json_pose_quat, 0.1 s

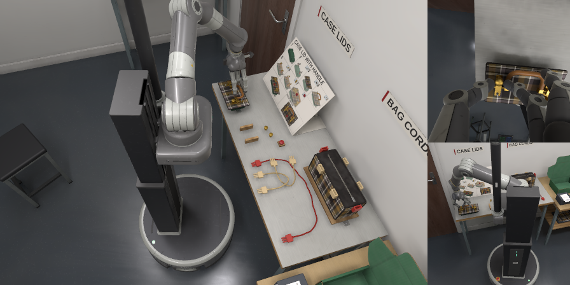R 278 548 901, 0 0 -100, 33 -94 0, 18, tips 0 -21 175, 30 94 176, 0 20 179, -30 96 176. Base. Camera 189 -691 2164, -1 54 -84, 100 1 -1
{"arm": {"position": [0.278, 0.548, 0.901], "rotation": [0.001, -0.986, -0.168, 0.001], "gripper": 0.018, "thumb": [0.000, -0.021, 0.175], "index": [0.030, 0.094, 0.176], "middle": [0.000, 0.020, 0.179], "ring": [-0.030, 0.096, 0.176]}, "base": [0.000, 0.000, 0.000]}

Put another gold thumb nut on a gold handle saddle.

{"arm": {"position": [0.279, 0.548, 0.919], "thumb": [0.000, -0.022, 0.175], "index": [0.030, 0.105, 0.170], "middle": [0.000, 0.020, 0.178], "ring": [-0.030, 0.107, 0.170]}}
